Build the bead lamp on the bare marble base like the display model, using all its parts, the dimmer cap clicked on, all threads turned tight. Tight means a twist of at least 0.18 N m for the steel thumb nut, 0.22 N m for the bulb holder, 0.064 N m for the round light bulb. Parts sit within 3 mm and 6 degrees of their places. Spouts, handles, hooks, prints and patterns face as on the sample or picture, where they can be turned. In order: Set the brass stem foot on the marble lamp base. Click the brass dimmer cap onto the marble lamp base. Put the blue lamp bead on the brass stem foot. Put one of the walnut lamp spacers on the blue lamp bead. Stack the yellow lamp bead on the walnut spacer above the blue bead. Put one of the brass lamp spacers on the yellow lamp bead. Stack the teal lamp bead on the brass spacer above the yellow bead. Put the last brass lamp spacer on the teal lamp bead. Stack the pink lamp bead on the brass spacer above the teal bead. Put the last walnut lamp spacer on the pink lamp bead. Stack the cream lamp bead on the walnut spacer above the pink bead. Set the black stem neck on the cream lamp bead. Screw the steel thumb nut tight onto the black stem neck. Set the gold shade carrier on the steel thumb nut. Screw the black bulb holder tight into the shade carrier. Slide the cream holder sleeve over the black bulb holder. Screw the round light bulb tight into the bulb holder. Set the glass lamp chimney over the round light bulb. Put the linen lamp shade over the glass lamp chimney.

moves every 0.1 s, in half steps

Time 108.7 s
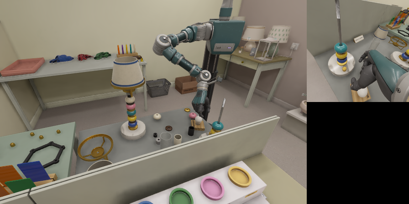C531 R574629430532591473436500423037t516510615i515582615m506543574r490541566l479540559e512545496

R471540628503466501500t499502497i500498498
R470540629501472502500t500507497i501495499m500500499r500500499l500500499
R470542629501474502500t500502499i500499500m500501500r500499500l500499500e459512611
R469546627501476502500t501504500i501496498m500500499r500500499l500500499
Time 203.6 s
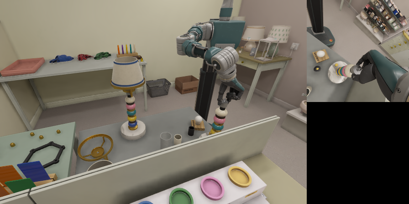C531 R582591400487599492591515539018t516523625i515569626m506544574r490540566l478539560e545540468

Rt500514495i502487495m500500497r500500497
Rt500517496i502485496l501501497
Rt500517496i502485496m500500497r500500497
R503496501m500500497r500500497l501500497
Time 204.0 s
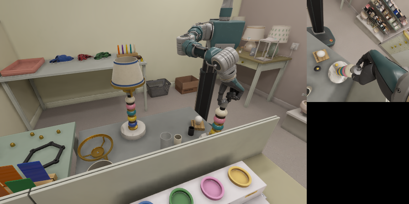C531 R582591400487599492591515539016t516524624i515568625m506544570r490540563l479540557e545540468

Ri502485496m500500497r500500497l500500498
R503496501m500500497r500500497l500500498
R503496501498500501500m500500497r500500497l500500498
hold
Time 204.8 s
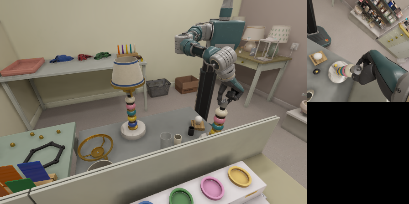C531 R582591400485599495596515521016t516524624i516568625m506544564r491541557l479541552e542538469

R503498496498592501500
R501496497498604501500
R501496497500610500500r500502499l500501499e444480536
R501498497500608500500
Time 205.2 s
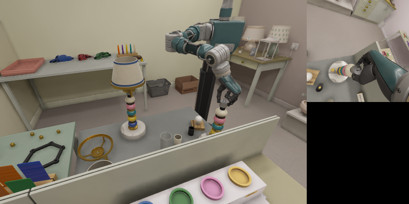C531 R582591399486599507586515451017t516524624i516568625m506545563r490542556l478542551e530537477

R501496497498604501500
R499496498498600501500
R499498498498600501500
R497498499500602500500e505496496
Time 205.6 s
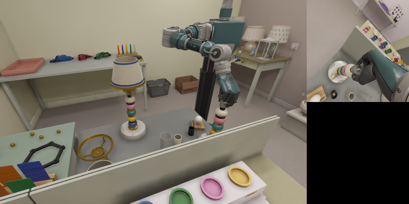C531 R582591399494599513533515407017t516524624i516568625m506545563r490543556l478542551e525532480

R497498499500604500500
R498498501500608500500
R498496501500610500500
R496498502500606500500e548492465
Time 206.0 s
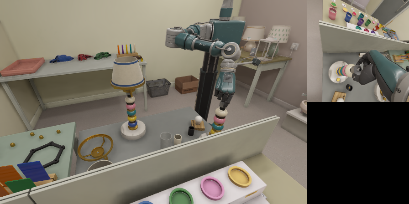C531 R582591399507599514460515409017t514524624i516567625m506545563r490543556l478542551e530532476

R497498504501590502500i501486497
R497496504501566502500t502511497i501491498
R500496504501536502500t502510498i500492498
Rt503512497i501490497
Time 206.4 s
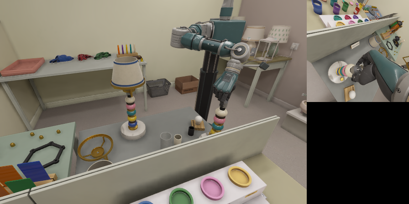C531 R582591399511599510428515432017t514524624i516568625m506545563r490543556l478542551e537531472

Rt503515497i501488497
Rt502516496i501486496
R502498504500504500500t503523493i502480494
R502498504500518500500t504534487i504469487m500500501r500500501
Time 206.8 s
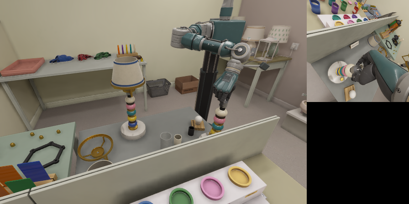C531 R582591399511599510426515434016t515524624i516567625m506545563r490543556l478542551e537531472

R502498504500532500500t505536486i505468486
R502498504502538499500t505537486i505467486
R502498504502538499500m500500499r500500499
R501498506500538500500t506536485i506468486
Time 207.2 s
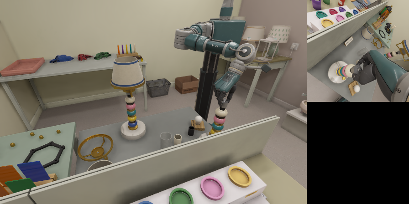C531 R582591399513599507412515456016t515525624i515566625m506545563r490543556l478542551e541532469

R501498506500538500500
R503498505502538499500e527498487
R503498505502538499500
R503496505502538499500
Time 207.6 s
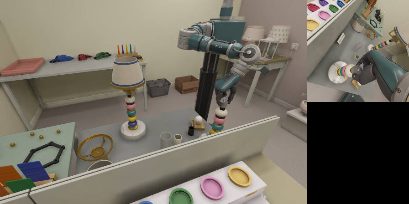C531 R582591399515599503403515481015t515525624i515567625m506545562r490543556l478542551e546532467

R502498508501538497500
R504498507499540498500
R504498507500540500500
R505498506502538499500e529502490
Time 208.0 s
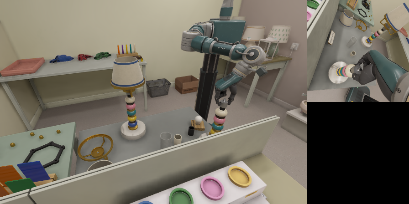C531 R581591399515599498402515508015t515526624i515567625m506545562r490543556l478542551e550534465

R505498506501538497500e526492489
R504496507501538497500e526490489
R506496508502536499500e527498491
R506498508502528499500e522502494
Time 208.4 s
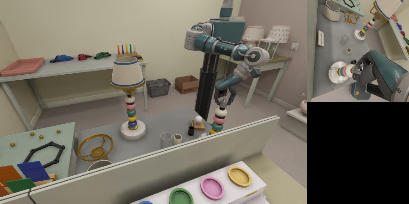C531 R581591399514599494407515533015t513526624i515567625m506545562r490543556l478542551e555533464

R508498507501518497500
R505498506501514497500
R505498506499512498500
R507498505499512498500
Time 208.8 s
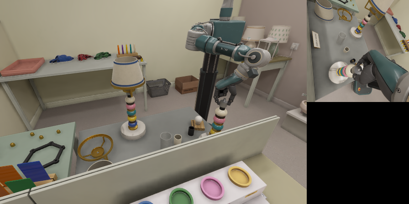C531 R581591399514599493411516542015t513526624i515567625m506545562r490543556l478542551e556533463

R507498505501512497500e513496496
R507498505501514497500
R507498505501514497500
R508498507501512497500
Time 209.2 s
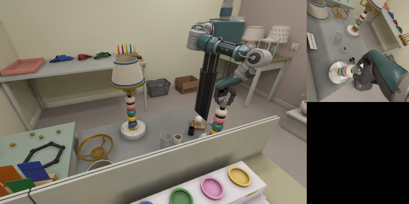C531 R581591399513599492415516550015t512526624i515567625m506545562r490543556l478542551e558532463

R507498505501512497500t510536485
R507498505499514498500
R507498505499514498500
R510498506501514497500e512496497
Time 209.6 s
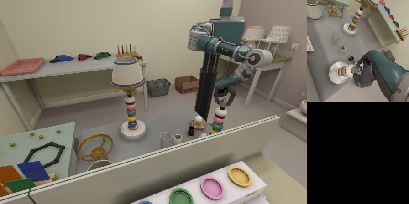C531 R581591399512599490420515558015t513526624i515566625m506545562r490543556l478542551e559533463

R509498505501512497500
R509498505501512497500
R507498505498514496500
R509498505498514496500
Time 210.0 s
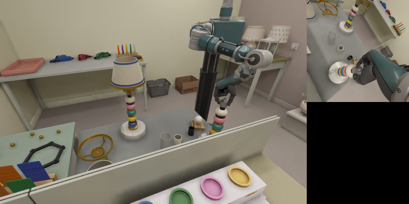C531 R581591399512599489425516564015t512526624i515567625m506545562r490543556l478542551e561533462

R502498504500494500500
Rt511536485
hold
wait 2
R502498504500500500500
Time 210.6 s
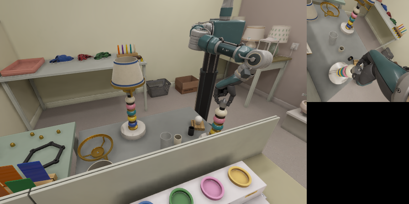C531 R580591399511599490423515562015t515526624i515566625m506545562r490543556l478542551e560532462

hold
hold
hold
R502498504500500500500
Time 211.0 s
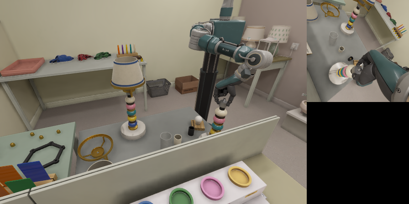C531 R580591399510599490423514562014t516526624i515566625m506545562r490543556l478542551e561533462

hold
hold
hold
Rt505526491i504477492
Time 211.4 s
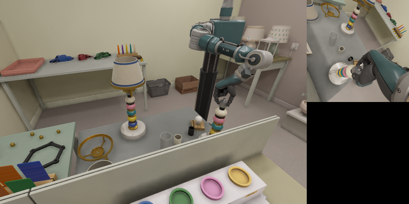C531 R580591399510599490422514561014t516526624i515566625m506545562r490543556l478542551e561533462

Rt501508498i501493498
Rt500499500i500501500
Rt500499500i500501500
Rt500499500i500502500
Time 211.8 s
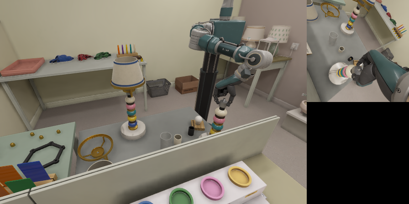C531 R580591399510599490423514562018t516523624i515568625m506545562r490543556l478542551e561533462

Rt500499500i500502500
Rt500493500i500506500m500499502r500499502l500499501
Rt500491499i500509500m500499506r500498504l500499503
Rt500493500i500506501l501498506
Rt499498500i500503500m500500506r500499506l501499504
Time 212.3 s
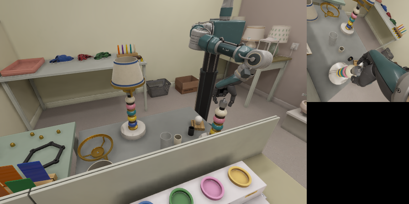C531 R580591399510599490423514562029t516515624i515577625m506544567r490541559l478541553e561533462

Rm500500506r500499505l500499502
Rm500500505r500500504l501498503
Rt500501500m500500504r500500502
Rt500501500r500500502
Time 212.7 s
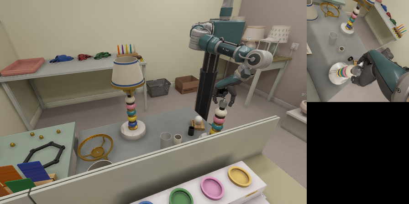C531 R580591399510599490423514562029t515516624i515577625m506544573r490541564l479539558e561533462

Rl500500501
R501496502l500501501
R501480502501500497500r500500501
R497466495502498499500
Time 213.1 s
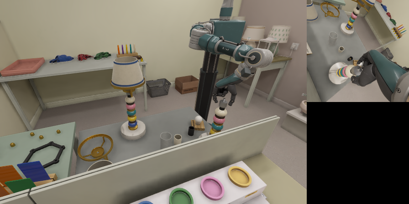C531 R580589399511599490423515562029t515516624i515577625m506544574r490540566l479539559e561532462

R480470478502490504500
R463484469504482507500t500496500i500504500
R446492482505476506500t500491500i500509500
R435492508504472507500t500486500i500514500
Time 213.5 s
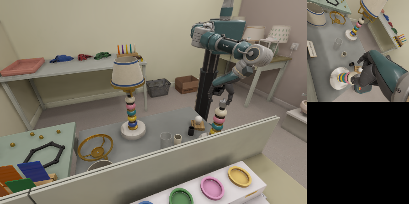C531 R573586394509599494416510553034t515513624i515581625m506544574r490540566l479539559e564530462

R431492541502470508500t500486500i500514500e404474527
R432496567502472508500e391452542
R437508589503474505500e390454552
R438524602504476505500e390472563
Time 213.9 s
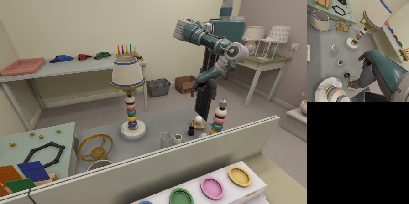C531 R558585406504600497407505535054t515499624i515594625m506544574r490540566l479539559e542522470

R446532598504478505500e405494560
R455532585502482504500e425504552
R468526562502488504500e449502541
R479518544501492502500e467504527
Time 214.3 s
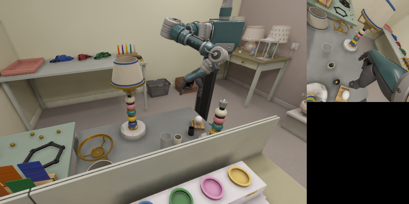C531 R547593424502600499402502522055t515499624i515594625m506544574r490540566l479539559e525521481

R490510525501496502500
hold
hold
hold
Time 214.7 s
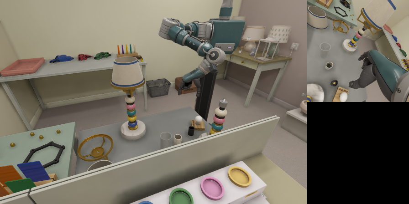C531 R546594426501600499402502521055t515499624i515594625m506544574r490540566l479539559e522521483

hold
B499498503
B497494508
B495487515
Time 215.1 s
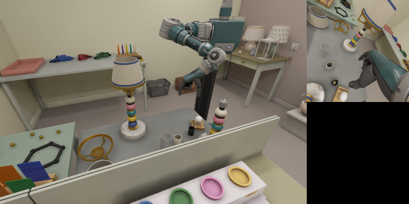C531 R547594426501600499402502520055t515499624i515594625m506544574r490540566l479539559e522521483

B492481521
B490475527
B487470533
B486466539
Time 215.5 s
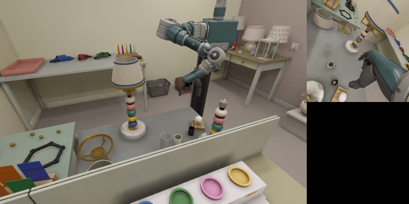C531 R547594425502600499401502511055t515499624i515594625m506544574r490540566l479539559e519521481

B484461545
B483457550
B482453554
B481450557
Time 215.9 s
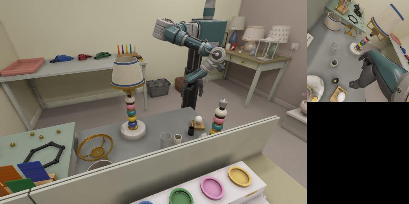C531 R550594424502600499400502497055t515499624i515594625m506544574r490540566l479539559e514521475

B480447559
B479445562
B479444564
B479443565
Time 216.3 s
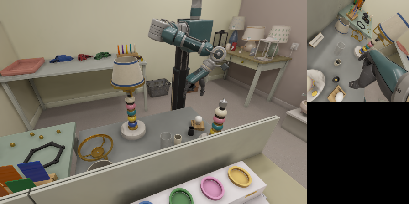C531 R552594423502600500402502481055t515499624i515594625m506544574r490540566l479539559e508521466

B479443565
B479443565
B479445564
B479446561
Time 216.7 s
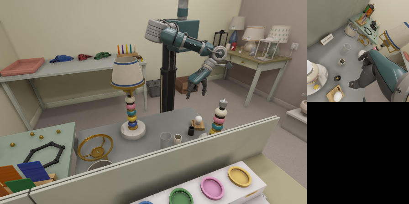C531 R556594422502600500408502461055t515499624i515594625m506544574r490540566l479539559e504521456

B480449558
B481451555
B483455552
B484458548
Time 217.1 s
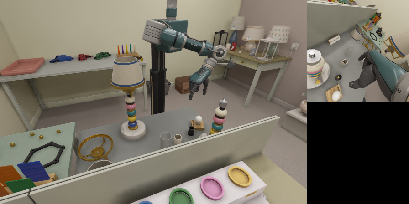C531 R558594422502600500414502449055t515499624i515594625m506544574r490540566l479539559e502521448

B485463543
B487468537
B489473531
B491479525
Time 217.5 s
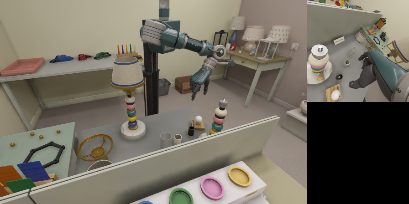C531 R560594422502600500421502439055t515499624i515594625m506544574r490540566l479539559e501521441

B493484518
B495490511
B498495505
hold
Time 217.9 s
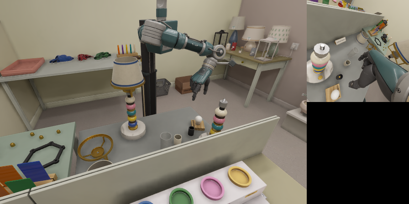C531 R560594422502600500423502436055t515499624i515594625m506544574r490540566l479539559e501521439

hold
hold
hold
hold
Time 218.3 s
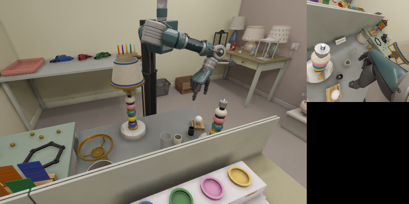C531 R560594422502600501423502436055t515499624i515594625m506544574r490540566l479539559e501521439

R487488495500496500500
R471476485500490500500
R448460472500484500500
R430448461500480500500
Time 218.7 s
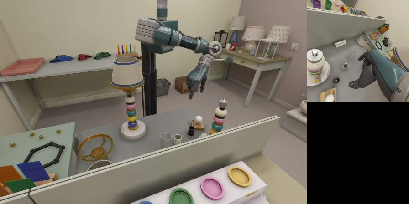C531 R553588417502600501428502430055t515499624i515594625m506544574r490540566l479539559e493519438

R414440451500474500500
R406436444498470501500e380484514
R400434442498470501500e377492522
R399434445500470500500e381504530
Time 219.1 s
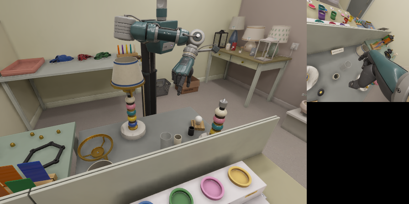C531 R533575405502600501444501417055t515499624i515594625m506544574r490540566l479539559e468516441

R398438443500470500500
R396442442498470501500
R395446440498470501500
R393452441498468501500
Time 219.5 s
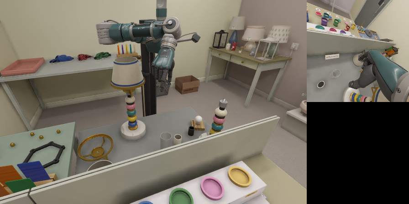C531 R511563392502600501464501407055t515499624i515594625m506544574r490540566l479539559e446522449

R390458440498468501500
R388466439498468501500
R384480441499470503500
R383494444498470501500
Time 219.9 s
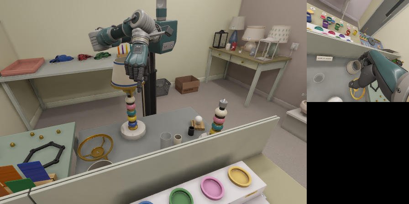C531 R487558379501600500485500401055t515499624i515594625m506544574r490540566l479539559e433531458

R381512449498470501500
R380528456498470501500e468546536
R386550467498472501500
R394570479498474501500
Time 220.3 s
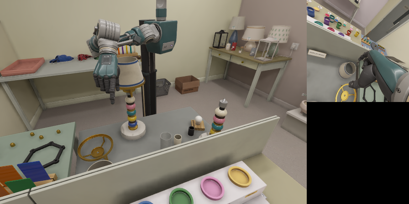C531 R463566370501600500506500400055t515499624i515594625m506544574r490540566l479539559e426540465

R402586495498476501500
R412596507498478501500
R422604518498482501500e476540543
R430608525500482500500e483546542
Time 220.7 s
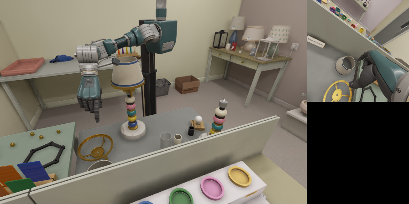C531 R447584371501600499519499402055t515499624i515594625m506544574r490540566l479539559e420548474

R436612534500484500500e484544541
R442614537500486500500e488542539
R447614542498486501500e492544538
R451616542500486500500e500546531
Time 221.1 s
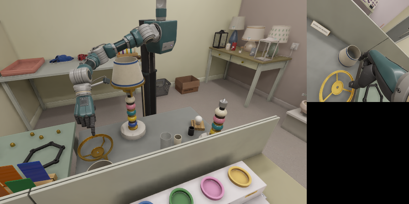C531 R433610379501600499531499405055t515499624i515594625m506544574r490540566l479539559e417557482

R455618544500488500500e504548527
R460616542500490500500e511550522
R468608538498490501500
R476594532498492501500
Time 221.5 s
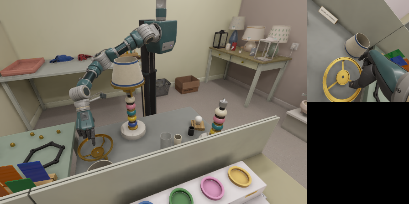C531 R425634386501600499538499407055t515499624i515594625m506544574r490540566l479539559e418567488

R485570523500494500500
R494546514
R498522505
hold
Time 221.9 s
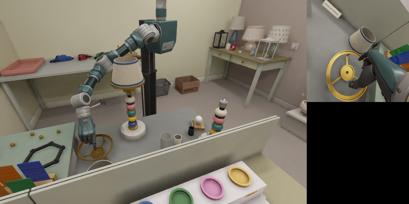C531 R423643388501600499539499408055t515499624i515594625m506544574r490540566l479539559e421573489

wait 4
R503498501
hold
hold
hold
Ri501501500m500500501
Rt500497500i503504500m499501511
Rt500493500i505508500m499514535
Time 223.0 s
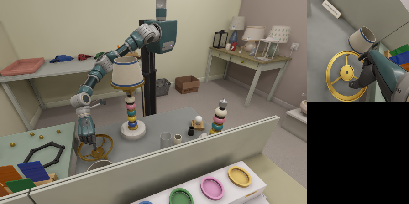C531 R423643388501600499539499408056t515499624i516596625m506543577r490540566l479539559e421573489

Rt500490499i506506500m499537547
Rt500492498i506506499m501557538
Ri504504499m501545517
Rm501527502
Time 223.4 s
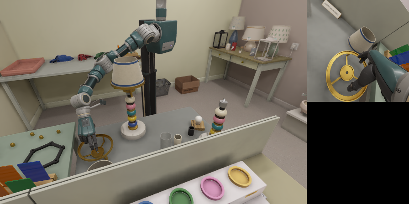C531 R423643388501600499539499408095t515489623i523604624m506594626r490540566l479539559e421573488

Rt500499500m501512499
hold
hold
hold
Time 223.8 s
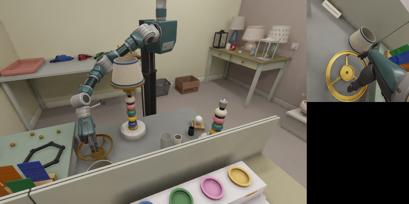C531 R423643388501600499539499408096t515488623i523606624m507606625r490540566l479539559e421573488

R504500503i500498500m500499500
R504514503t500506501i500491501m500493500
R504530503500502500500t500511501i500491501m500489500
R502544504t500508501i500492501m500494500
